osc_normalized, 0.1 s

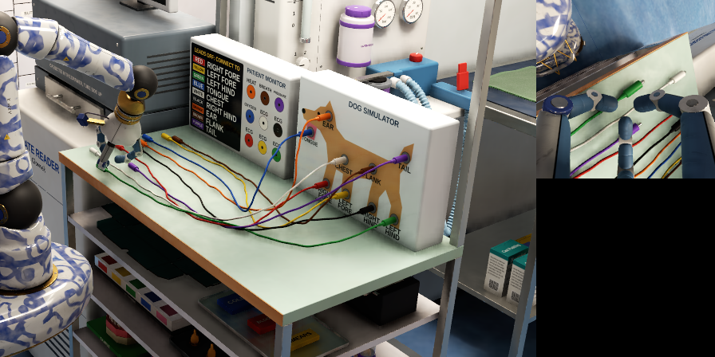R 343 132 36, -6 49 -87, 80 55 25, 22, tips 0 -19 133, 17 10 133, -17 10 133. Base. Camera -543 -1580 842, 57 72 -40, 80 -60 5

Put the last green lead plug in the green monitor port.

[-0.002, 0.016, -0.005, 0.001, -0.001, 0.008, 0.69, 0.000, 0.000, 0.000, 0.000, 0.000, 0.000, 0.000, 0.000, 0.000, 0.000, 0.000, 0.000]
